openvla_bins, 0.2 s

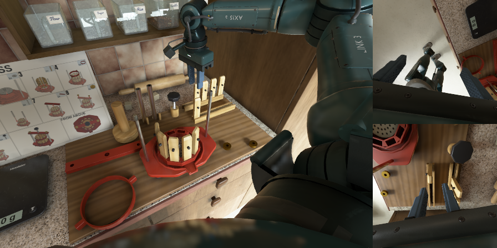R 33 -144 601, 5 67 74, -65 -54 53, 30. L -377 157 78, 0 71 70, 21 -69 70, 110. Base. Head -38 45. Camera 1410, 0 -71 -70

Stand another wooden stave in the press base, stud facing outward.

141 105 156 129 143 138 70 128 128 128 128 128 128 255 128 128 128 128 128
